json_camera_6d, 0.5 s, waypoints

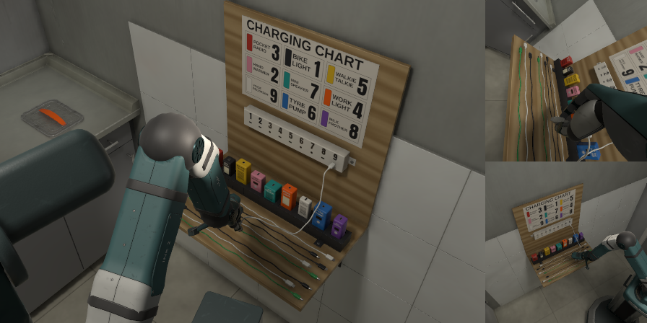R -9 169 1307, 32 66 68, -2 -72 70, 1, tips 16 35 124, 17 58 125, 7 45 63. Base. Camera 1989, 0 -74 -67
{"arm": {"position": [-0.009, 0.169, 1.307], "rotation": [-0.948, 0.237, 0.213, -0.023, -0.717, 0.697], "gripper": 0.001, "thumb": [0.016, 0.035, 0.124], "index": [0.017, 0.058, 0.125], "middle": [0.007, 0.045, 0.063]}, "base": [0.000, 0.000, 0.000]}

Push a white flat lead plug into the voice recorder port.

{"arm": {"position": [-0.008, 0.169, 1.307], "rotation": [-0.948, 0.237, 0.213, -0.023, -0.717, 0.697], "gripper": 0.000, "thumb": [0.018, 0.048, 0.120], "index": [0.018, 0.045, 0.120], "middle": [0.007, 0.045, 0.063]}, "base": [0.162, -0.026, -0.320]}
